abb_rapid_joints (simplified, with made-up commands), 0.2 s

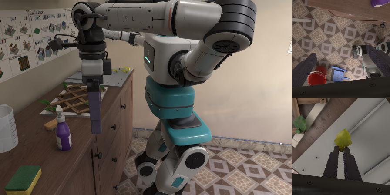R joints 68 80 -55 82 -96 102 -19, 414 -563 109, 0 0 -100, 33 -94 0, 13. L joints -11 124 26 112 125 -88 33, 364 346 238, 0 0 -100, 0 -100 0, 128. Torso joints 338. Base. Camera 339 860 529, -20 -89 -42, -98 20 4
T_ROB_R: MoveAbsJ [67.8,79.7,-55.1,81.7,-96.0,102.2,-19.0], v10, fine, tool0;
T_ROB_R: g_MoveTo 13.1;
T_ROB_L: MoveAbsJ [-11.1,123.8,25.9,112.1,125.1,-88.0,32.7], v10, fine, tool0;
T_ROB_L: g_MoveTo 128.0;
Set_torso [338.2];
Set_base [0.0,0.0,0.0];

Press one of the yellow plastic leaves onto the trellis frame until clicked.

T_ROB_R: MoveAbsJ [69.1,72.8,-55.2,81.6,-98.6,103.5,-18.8], v300, fine, tool0;
T_ROB_R: g_MoveTo 0.1;
